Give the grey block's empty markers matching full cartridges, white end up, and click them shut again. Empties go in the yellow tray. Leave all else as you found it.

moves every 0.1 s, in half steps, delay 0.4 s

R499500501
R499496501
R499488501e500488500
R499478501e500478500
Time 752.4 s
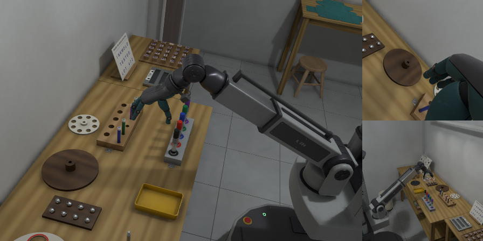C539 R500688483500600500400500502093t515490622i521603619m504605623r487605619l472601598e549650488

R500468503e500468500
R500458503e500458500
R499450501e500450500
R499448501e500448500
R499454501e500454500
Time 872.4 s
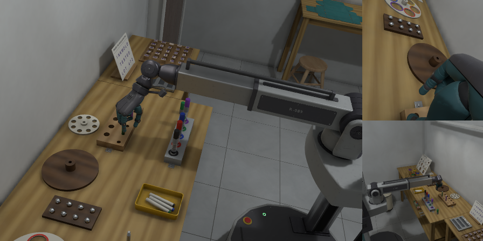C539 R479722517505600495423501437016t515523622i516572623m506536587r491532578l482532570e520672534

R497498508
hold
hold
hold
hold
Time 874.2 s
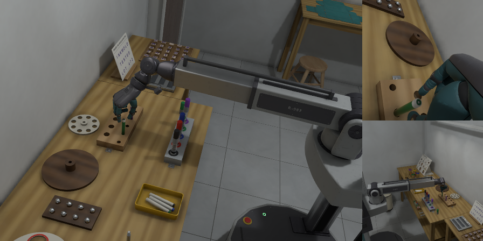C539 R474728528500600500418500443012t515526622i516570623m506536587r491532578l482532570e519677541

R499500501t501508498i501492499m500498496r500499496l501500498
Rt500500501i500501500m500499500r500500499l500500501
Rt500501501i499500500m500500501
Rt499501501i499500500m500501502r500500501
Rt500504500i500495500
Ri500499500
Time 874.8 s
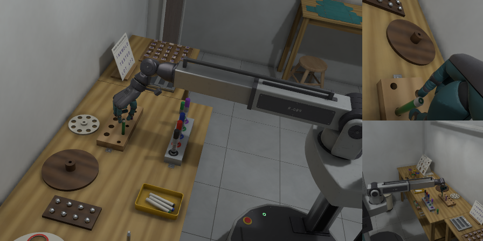C539 R474728528500600500418500443004t515532621i516566622m506535585r491531577l482532569e519677541

Ri500499500
Ri500497500
Rt500503499
Rt501508497i501492498m500499497r500499497l501500498
Rt500499500i500499500m500500501r500500499l500501500
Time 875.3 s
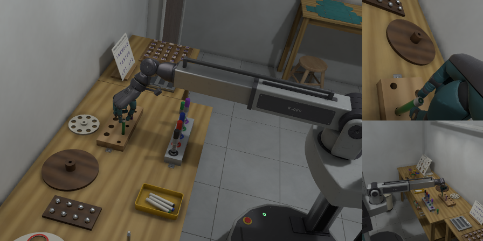C539 R474728528500600500418500443002t515534622i515565623m506536587r491531578l482532570e519677541

Rt500499500i500499500m500500501
Rt500505499i501494499m500500499r500500499l501500500
Rt501511496i502488497m500498496r500499496l502499496
Rt501512496i502487497m500498496
Rt501513495i502487496m500498496r500499496l502499496
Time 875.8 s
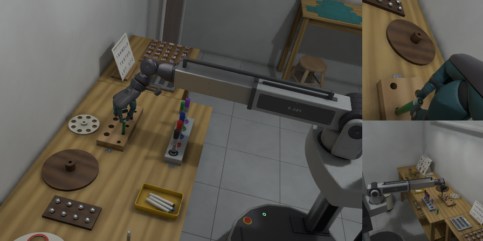C539 R474728528500600500418500443000t515534621i516562622m506536587r491531578l482532570e519677541

Rm500498496r500499496l501500496
Rt502514495m500499496r500499496l501499496
Rm500499496r500499496l501500496
Rm500499496r500499496l501500496
R500496500i502487496m500499496r500499496
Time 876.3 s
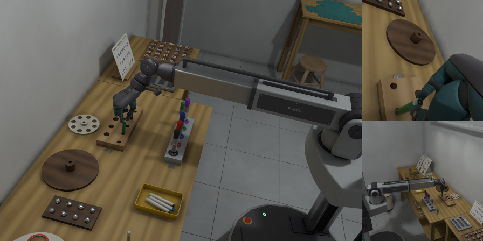C539 R474728528500600500418500443000t515536621i516559622m506533581r492530573l483531564e519677541

R500474500m501499496r500499496l500500498
R499452501m501499496r500500496l500500498
R499444501
R500450500m500500497r500500497
R500472500
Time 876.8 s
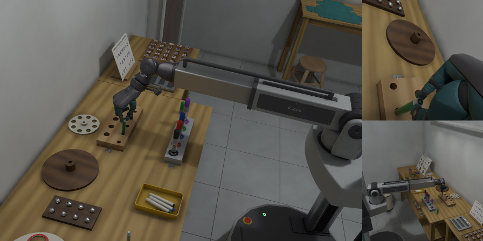C539 R474726528500600500418500443000t515537621i516560622m507532575r492529568l484531558e519675541

R499490501
hold
hold
R523492506
R549482513
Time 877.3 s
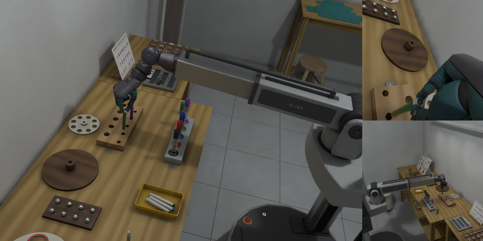C539 R474716528500600500418500443000t515537621i516560622m507532571r492528565l483531556e519667541

R575474522
R590468527
R599464527
R600464528
R597464528
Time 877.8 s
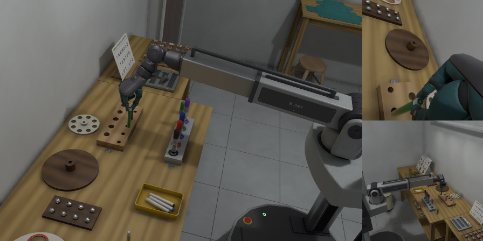C539 R483713531499600500418500443000t515537621i516560622m507532571r492528565l483531556e528664543

R599464530500500497500
R599466530
R597468528
R594480525
R586498525
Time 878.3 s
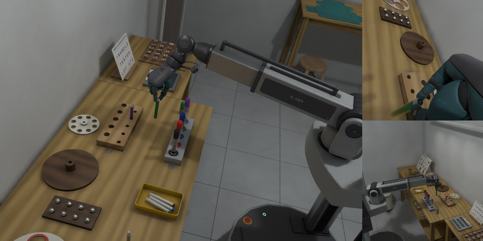C539 R510703539499600500418499443000t515537621i516559622m507532571r492528565l483531556e554656548

R556522518
R523536509
R503526503
hold
R499502499
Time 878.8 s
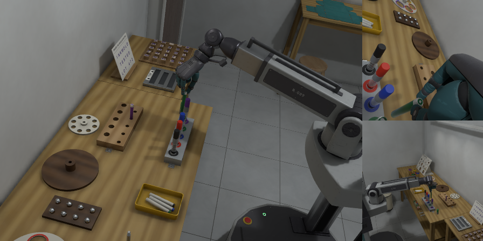C539 R533701545499600500418499443000t515537621i516559622m507532571r492528565l483531556e575654552

hold
hold
hold
R497500500
R496500501
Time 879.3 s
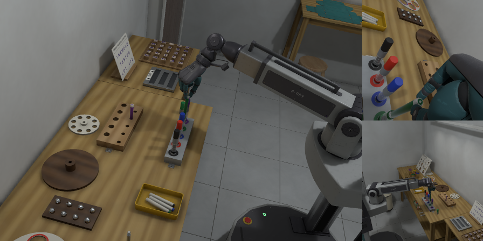C539 R534704545500600500418500443000t515537621i516559622m507532571r492528565l483531556e576657552

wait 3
R499508499
R499516499
R499518499
R499514499
R499508499
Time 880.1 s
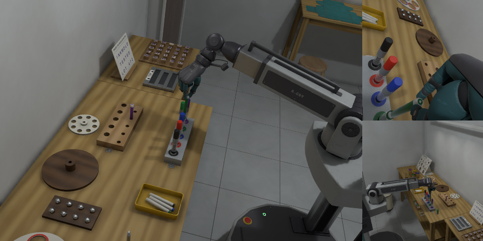C539 R533704545500600500418500443000t515537621i516559622m507532571r492528565l483531556e575658552

hold
hold
Rt503521491i504479493m500501500r500501498l500500502
Rt504529485i506470487
Rt503529484i503468485
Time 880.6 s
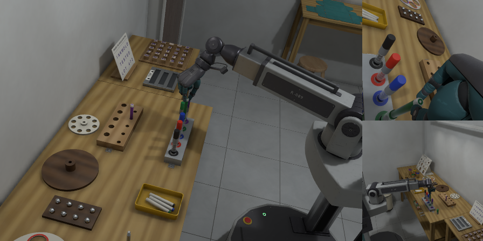C539 R534707545500600500418500443000t515537621i516559622m507532571r492528565l483531556e576660552

R499502501t505531484i500469485l501500501
R499504501t509531484m500500499l501500500
R499506501
R499514501
R497522500
R497528500t511531483
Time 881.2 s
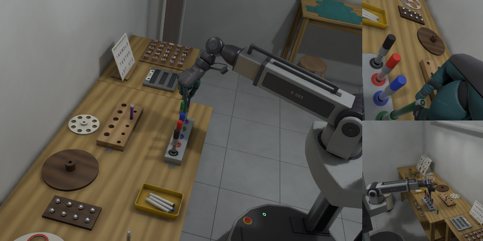C539 R534707545500600500418500443000t511538621i517558622m507533571r492529564l483531557e576660552

R497530503
hold
Rt505525488
R499500499t503518493i503484492r500500498
Rt503513496i502488495
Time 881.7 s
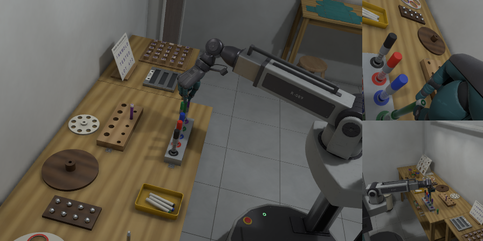C539 R534710545500600500418500443000t513540620i517555621m507533570r492529564l483531557e575663552

R497498500t504512496i502489496
R499486501i502490496
R500472500i501488495
R500464500t503514495i501488495
R497468500i501487495
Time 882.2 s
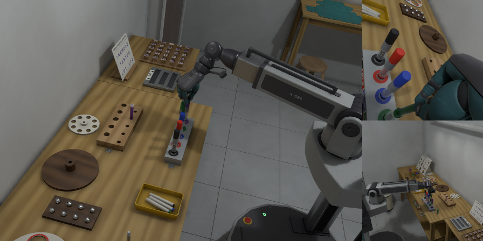C539 R533712545500600500418500443000t513544621i518552620m507533570r492529564l483531556e576664552

Rt504515494i502486494r499500499
Rt504516494
R499500501t503511496i501491496m500499498r500500498l500500499
R499498501t502506498i501495498m500499499
R497492503t502498499i500502500m500499503r500500502l500500502
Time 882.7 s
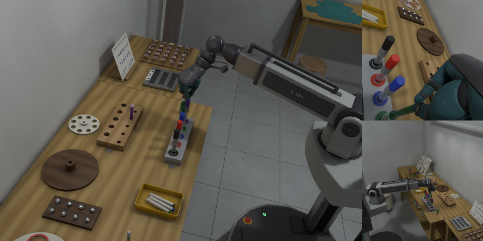C539 R533705545500600500418500443000t513544621i518552620m507533571r492529564l483531556e575658552

R494484506t502486500i499514502m500500505r499500507l501499508
R494482506t501479501i498520503m499501509r499502513l500502514
R494486506t500482501m499503513
R497492503t500490500i499509501
Rm500502506r500501502
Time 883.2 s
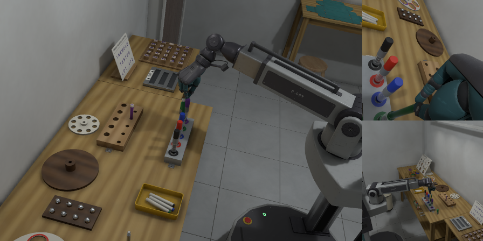C539 R533703545500600500418500443000t513541621i517554620m507533572r492529565l483530557e575656552

Rl500500502
Rr500500501l500500502
hold
hold
R494516503
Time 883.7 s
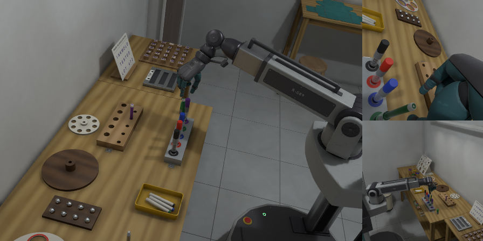C539 R533701546500600500418500443018t514522622i515574623m506536586r492531578l482532570e575654553

R491530506
R493536504
R496532501
R497518500
hold
hold
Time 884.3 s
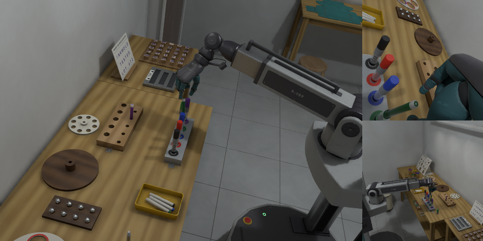C539 R532706547500600500418500443019t514521622i515574623m506536586r492531579l482532570e574659554

Rt501503500i500496500
Rt501505500i500495500
Ri500494499
Rt500504500i500493499
Rt500504500i500496499
Rt500504500i500500501
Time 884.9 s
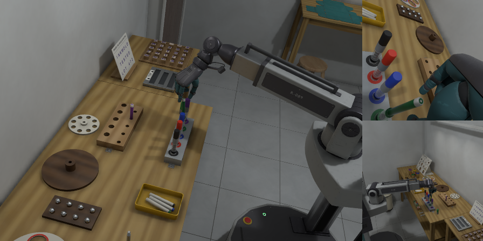C539 R531708547500600500418500443014t515524622i515571623m506536586r492531579l482532570e574660554

Rt500504500i500502500
Rt500504500i500505500
Rt500504500
Rt500504500
Rt500504500
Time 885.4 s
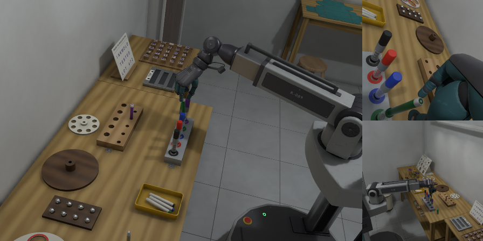C539 R531708547500600500418500443007t515530622i515567623m506536586r492531579l482532570e574660554

Rt500504500
hold
Rt500503500
Rt500503500
Rt500503500
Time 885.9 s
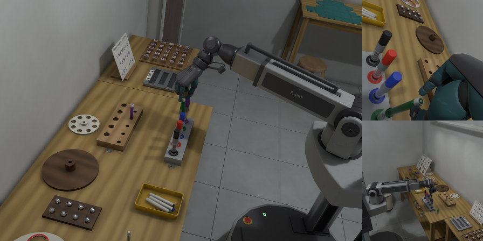C539 R531708547500600500418500443002t515536622i515570623m506536586r492531579l482532570e574660554

Rt500503500
Rt499504500
Rt499500500i500498500
Rt500504498i501492499m500499498r500500498l501500499
Ri501491499m500498496r500499496l501500497
Rm500498496r500499496l501499497
Rt500508497i500492499m500498496r500499496l501499497
Rt501513494i501487497m500498496r500499496l501499496
Rt501514494i502489497m500498496r500499496
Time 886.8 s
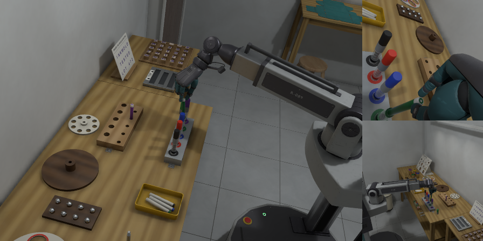C539 R531708547500600500418500443000t516540622i516565623m506536585r492531577l482532569e574660554

Rt501514494i502488497m500498496r500499496l502500496
Rm500499496r500499496l501500496
Rm501499496r500499496l501500496
R501500499m501499496r500499496
R506500494m500499496r500499496l500500498
R509500492
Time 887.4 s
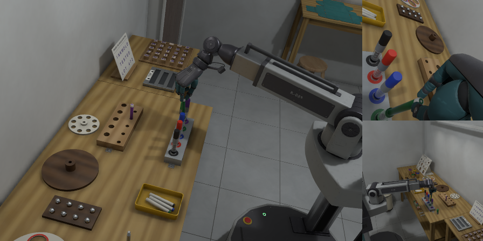C539 R531708547500600500418500443000t516541621i516563622m506534581r492529571l483531562e574660554

R509502492t501513495m500499496r500500497l500501498
R506504494t501507498i501494499m500500499r500500499l501500500
Rt500499500i500499500m500500502r500500501l500500501
Ri500500499
Rt500499500i500500499l500500501
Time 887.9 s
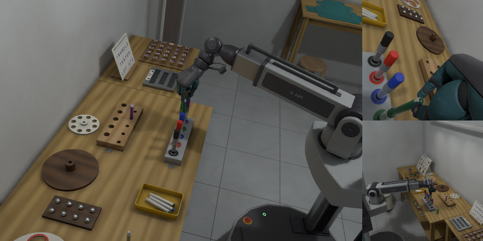C539 R533708546500600500418500443000t516541621i516564622m506533577r492528566l483531558e575661552

Rt500499500i500501500
Rt500499500
Rt500494500i500505501r500500501l500500501
Rt500491500i500506500m500501503r499502505l500501504
Rt500489500i500506500r499501506l500501506
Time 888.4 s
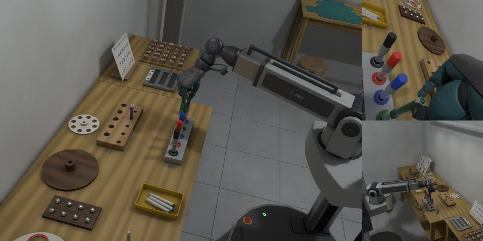C539 R534709545500600500418500443000t516539622i516566622m507533578r492528567l483531558e576661552

R499500499i499503500m500501503l500500507
Rt499495500i499501500m500501503r500501503l500500506
Ri499499500m500501503r500501503l500500505
R499494501i500498500m500501503
R499482501i500497500m500501503r500501502
R499482501m500501503l500501502
